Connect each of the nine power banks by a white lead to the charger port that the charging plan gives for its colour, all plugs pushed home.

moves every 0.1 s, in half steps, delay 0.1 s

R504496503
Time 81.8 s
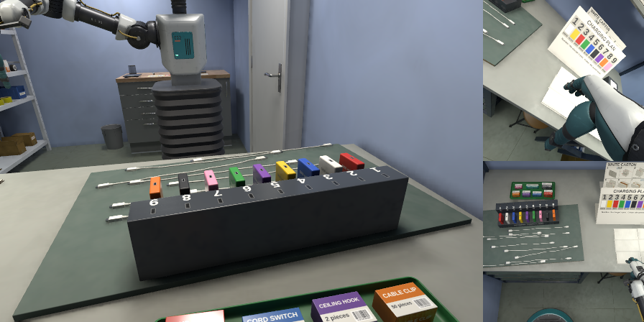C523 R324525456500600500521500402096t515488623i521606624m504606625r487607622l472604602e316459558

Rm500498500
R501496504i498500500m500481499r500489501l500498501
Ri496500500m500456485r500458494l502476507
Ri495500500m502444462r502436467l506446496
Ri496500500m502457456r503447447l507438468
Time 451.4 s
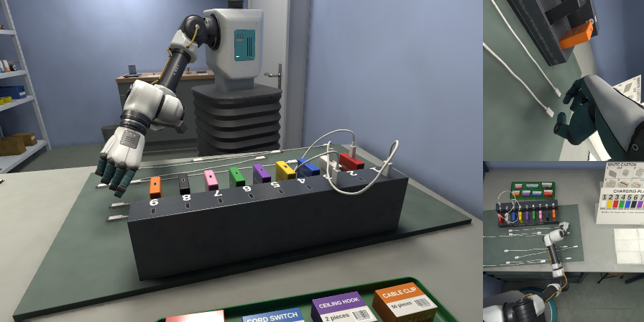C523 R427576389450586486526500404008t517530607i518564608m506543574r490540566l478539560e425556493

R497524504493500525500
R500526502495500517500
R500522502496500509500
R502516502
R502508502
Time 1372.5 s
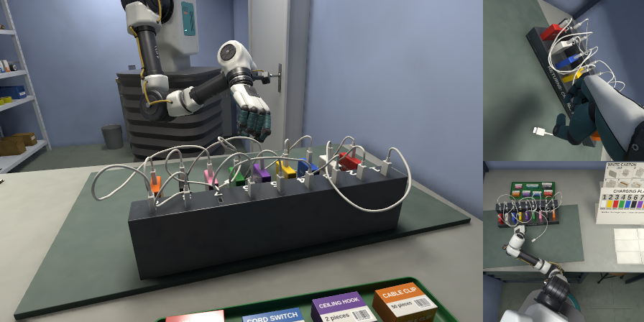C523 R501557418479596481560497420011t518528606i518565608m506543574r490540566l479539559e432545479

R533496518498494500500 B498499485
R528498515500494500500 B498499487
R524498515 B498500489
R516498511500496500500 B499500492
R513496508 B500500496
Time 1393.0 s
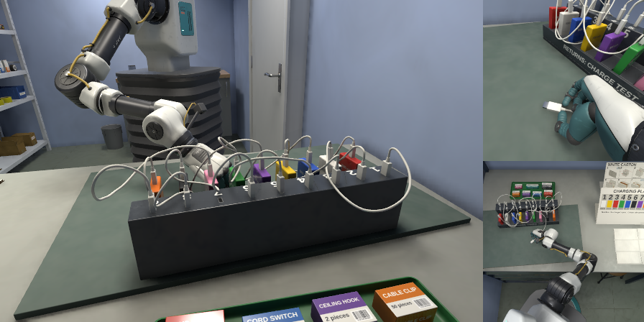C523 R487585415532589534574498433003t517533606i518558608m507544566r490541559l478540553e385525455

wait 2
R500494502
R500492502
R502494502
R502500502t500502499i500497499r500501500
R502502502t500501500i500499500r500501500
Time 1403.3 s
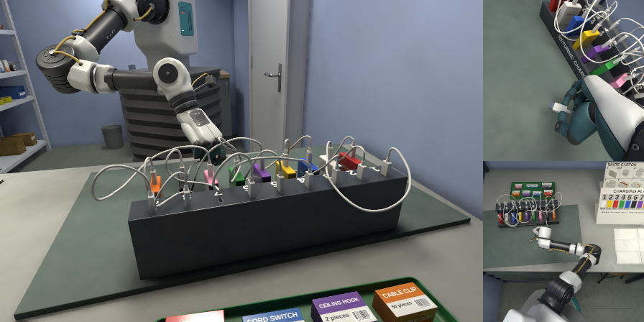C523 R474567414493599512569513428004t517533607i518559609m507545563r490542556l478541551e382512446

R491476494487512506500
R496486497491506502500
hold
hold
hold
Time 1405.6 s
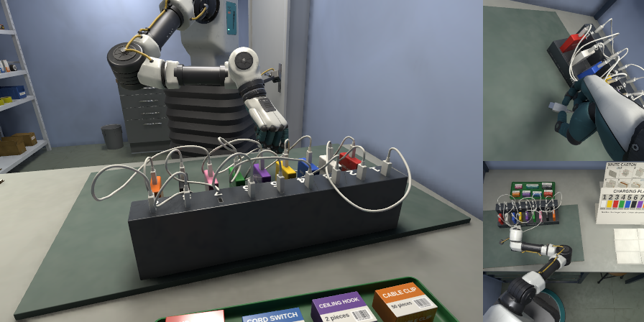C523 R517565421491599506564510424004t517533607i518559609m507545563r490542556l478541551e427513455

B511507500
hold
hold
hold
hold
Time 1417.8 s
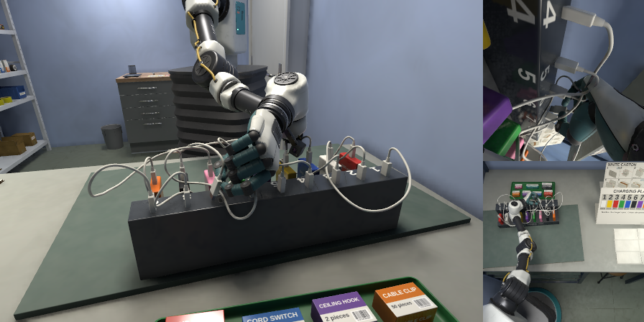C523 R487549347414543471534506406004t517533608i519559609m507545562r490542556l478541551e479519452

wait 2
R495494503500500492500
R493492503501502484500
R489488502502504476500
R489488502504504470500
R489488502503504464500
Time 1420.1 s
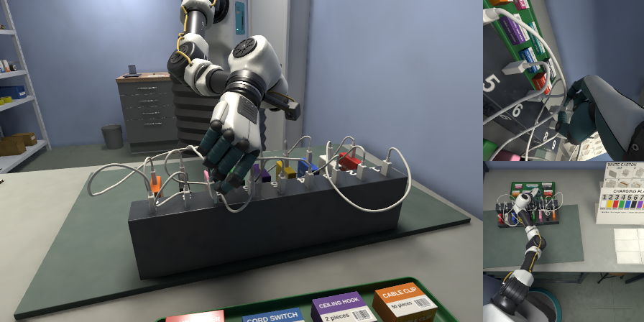C523 R486548342443579478529495405004t517533608i519559609m507545562r490542556l478541551e467513447

R507506495
R502508500
R502510502
R501508504
R505504507
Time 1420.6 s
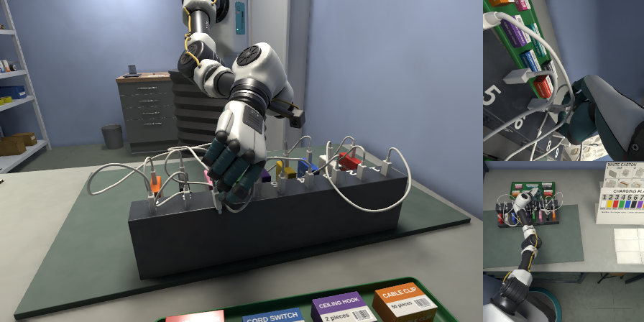C523 R487551341443579478529495405004t517533608i519559609m507545562r490542556l478541551e472513447

R509500506
R511498508
R513496508
R515494509
R513496507
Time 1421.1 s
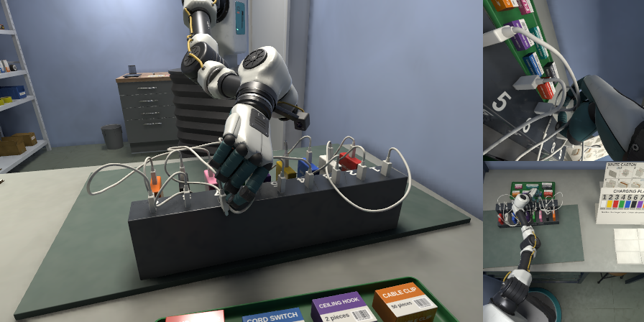C523 R490552342443579478530494405004t517533608i519559609m507545562r490542556l478541551e474514448

R511496506
R511496508
R509494508
hold
hold
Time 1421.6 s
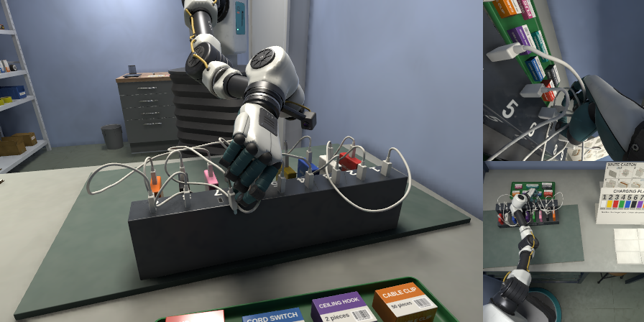C523 R492552342443579478530494405004t517533608i519559609m507545562r490542556l478541551e476514448

R493494503
R488492500
R482488499
R482484499
R484480501
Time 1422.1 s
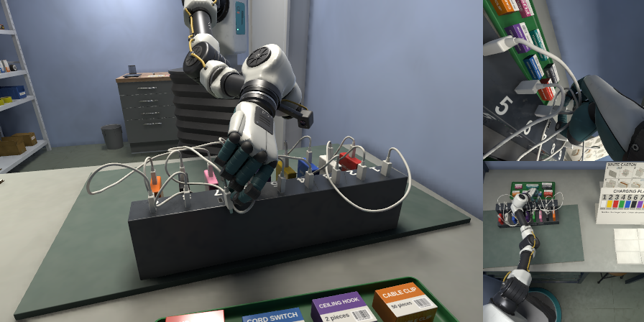C523 R490551342443579478530494405004t517533608i519559609m507545562r490542556l478541551e473513447

R487480506
R489484514
R491490525
R493496529
R494498529
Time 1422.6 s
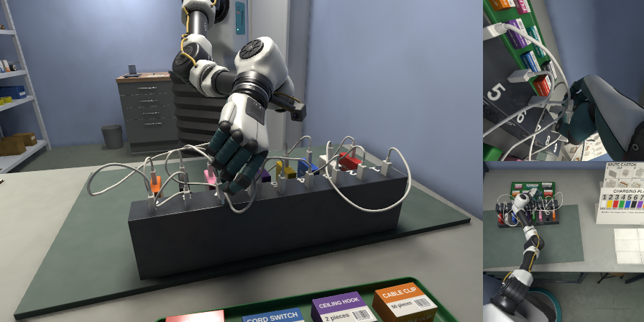C523 R488549345443579477530494405004t517533608i519559609m507545562r490542556l478541551e466515448

R494498523
R497498516
hold
hold
hold
R501496504503506496500
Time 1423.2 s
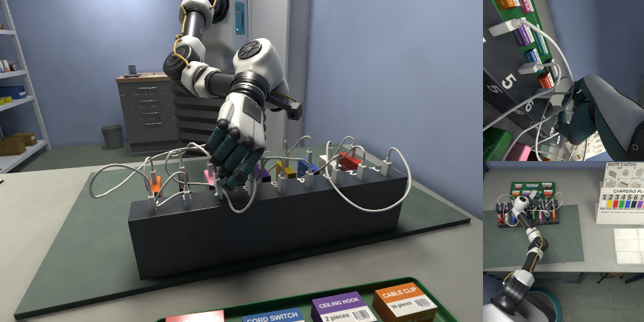C523 R487549348443579478530494405004t517533608i519559609m507545562r490542556l478541551e462515448

R501496504503510493500
R501496504501510494500
R499500504500504498500
R499500504
R499500504
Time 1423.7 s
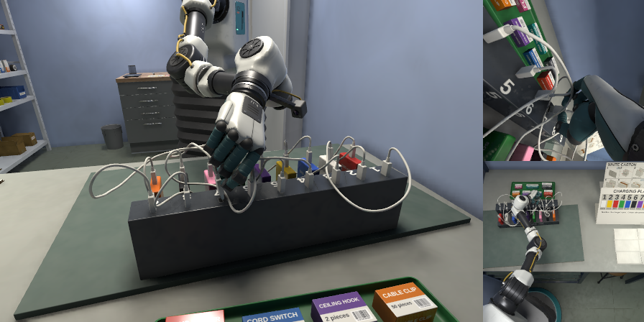C523 R487549348445581482524495403004t517533608i519559609m507545562r490542556l478541551e464515448

R499500504
R500500502
R500498502
hold
hold
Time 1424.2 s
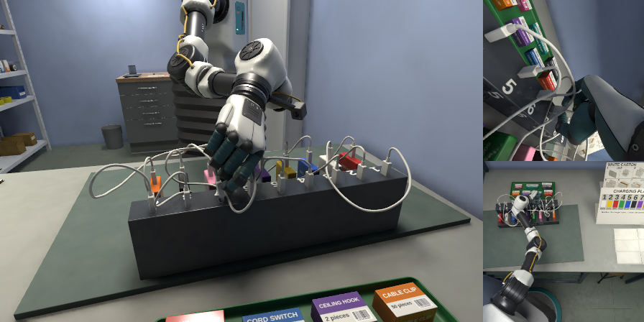C523 R487550348445581482524495403004t517533608i519559609m507545562r490542556l478541551e464515448

hold
hold
R499500504
hold
R499502504
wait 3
R499504504
hold
hold
R501498504497504504500
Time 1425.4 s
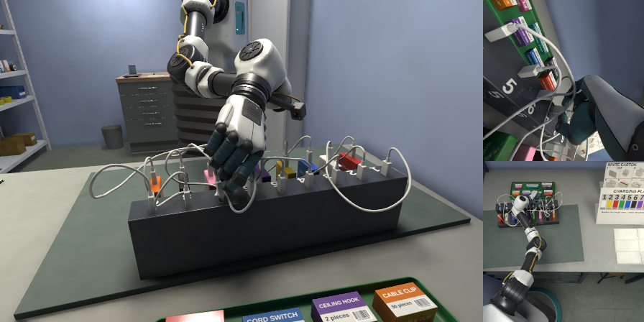C523 R487550348445581481524494403004t516533608i519559609m507545562r490542556l478541551e464515448

R503500505495506507500
R503502505494506511500
R503502505495504513500
R501502504
R499504504
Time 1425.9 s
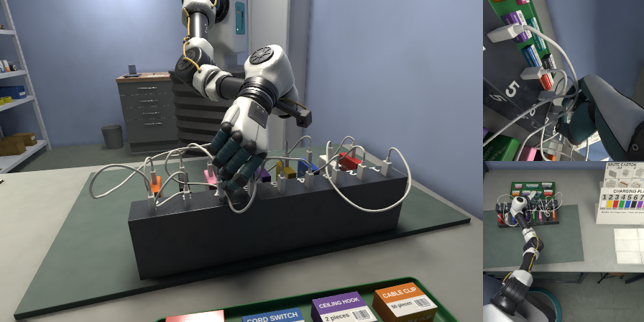C523 R488550348438576481521493403004t516533608i519559609m507545562r490542556l478541551e469517449

hold
R497506504
R499508504
hold
hold
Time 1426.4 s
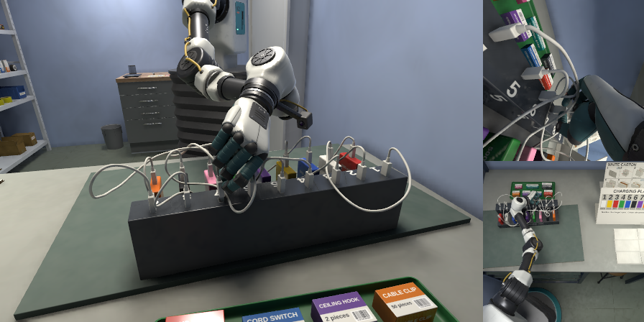C523 R488550348438576480521492403004t516533608i519559609m507545562r490542556l478541551e470517449

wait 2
R499506504
R499502504
R497502506
hold
R497500506
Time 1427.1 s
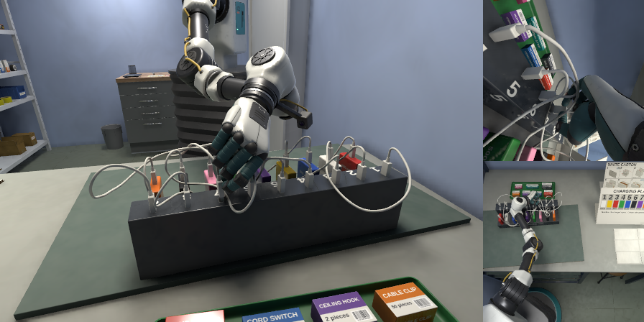C523 R487550348438576480521492403004t516533608i519559609m507545562r490542556l478541551e469517449

hold
hold
R497502504
hold
R497504504
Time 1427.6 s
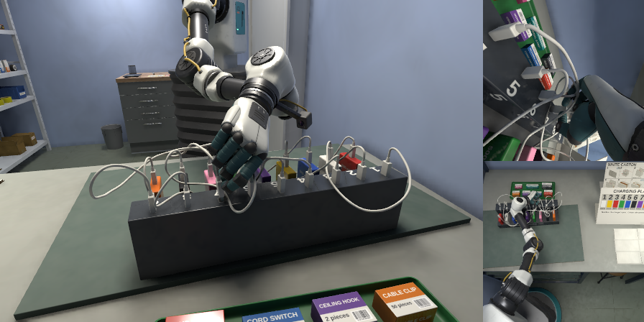C523 R487550348438576481521493403004t516533608i519559609m507545562r490542556l478541551e469517449

hold
R499504504
hold
R499504504
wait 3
R499506504
R499508504
hold
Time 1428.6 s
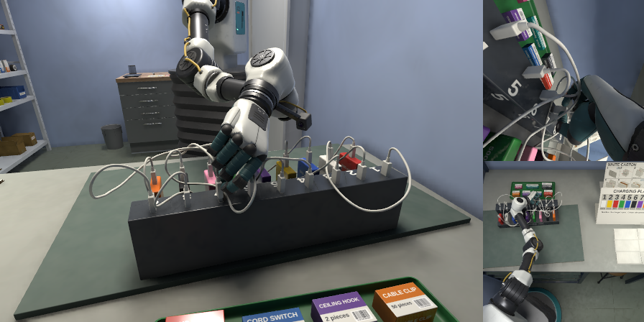C523 R487551348438576480521492403004t516533608i519559609m507545562r490542556l478541551e469517450

R499508504
hold
hold
R499510504
hold
hold
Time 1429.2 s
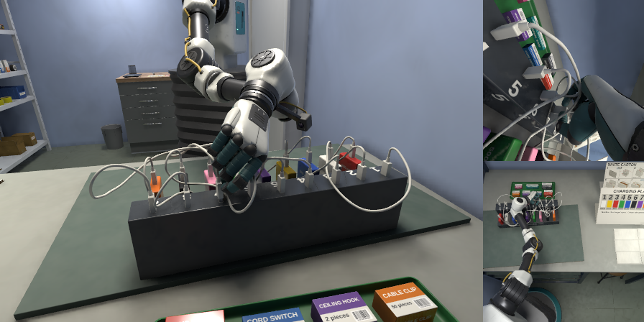C523 R487551348438576480521492403004t516533607i518559609m507545562r490542556l478541551e470517450

hold
R499512504
hold
R499514504
hold
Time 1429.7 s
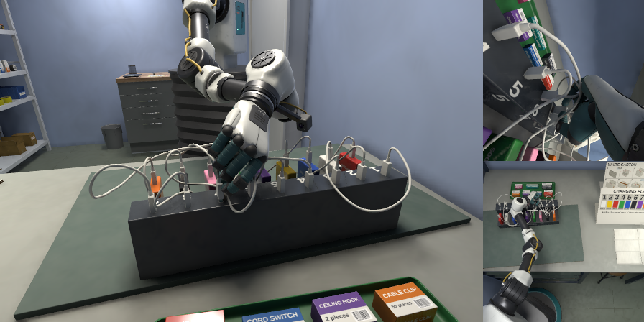C523 R487552348438576480521492403004t515533607i519559609m507545562r490542556l478541551e470517450

R497510504
R499508506
R499506506
R499508506
hold
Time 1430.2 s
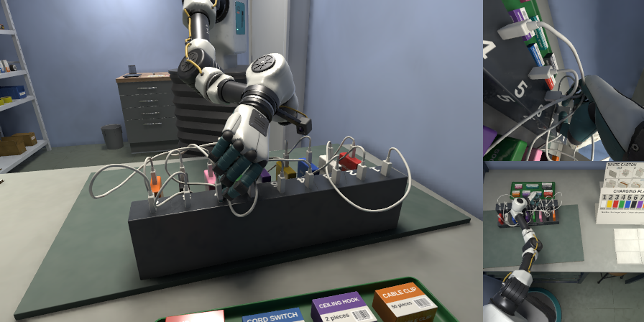C523 R487553348438576480521492403004t515533607i519559609m507545562r490542556l478541551e470518450

hold
hold
hold
hold
hold
hold
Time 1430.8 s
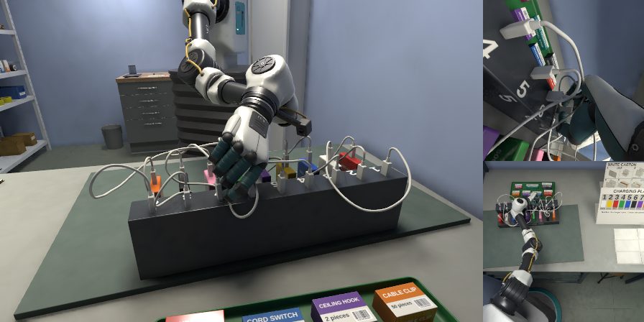C523 R487554348438576481521492403004t516533607i519559609m507545562r490542556l478541551e470518450

Rt505524484i505477483
Rt504520487i504480486r499501499l500501499
Rt504516491i503484490m500500499
Rt502512494i502488493
Rt502510495i502490494
Rt502508496i502491495
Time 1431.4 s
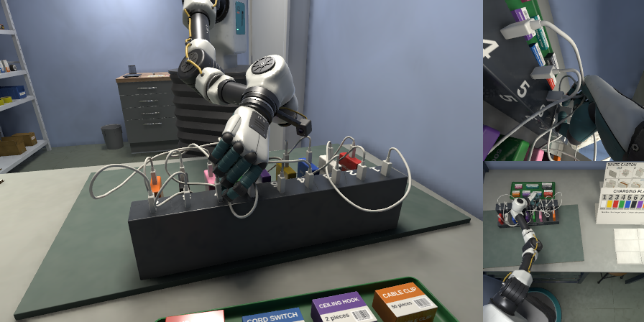C523 R487554348438576481521492403004t516533608i518559609m507545562r489543555l478542550e470518450

Rt502507496i502493496m500500501l500500501
Rt501506497r500500501l501499501
R499502504i501494497m500499502
Rt501505498m500499503r500499502l501499502
Ri500495497r500499502
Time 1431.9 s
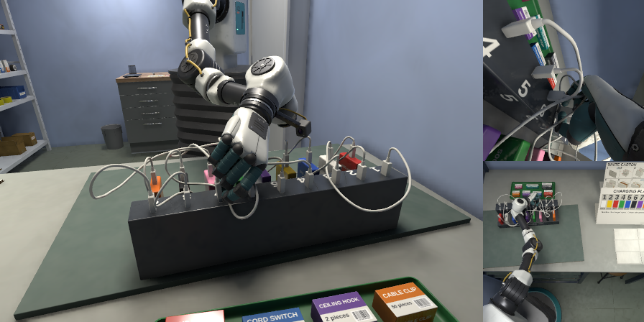C523 R487554348438576481521493403004t517533607i519559609m507545564r490543556l478541551e470518450

Rm500500503r500499503l501499502
Rl501499502
Rt501505498i501495498m500499502r500499502
R499496504m500499502
Rr500500501l500500501
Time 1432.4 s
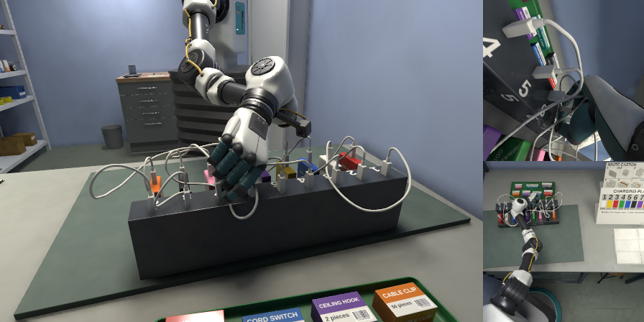C523 R487554348438576481521493403004t517532607i518559609m507544567r490541560l479540554e470518450

R499494504r500500501
R499492504m500500501
R499490504
R499488504l501500501
hold
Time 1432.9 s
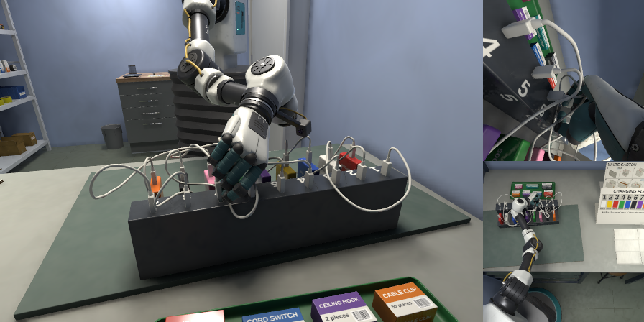C523 R487554348438576481521493403003t518532608i518558609m507543568r490541561l478540555e470518450

hold
R500494502
hold
hold
hold
Rt501507497i501494497m500500501r500500501
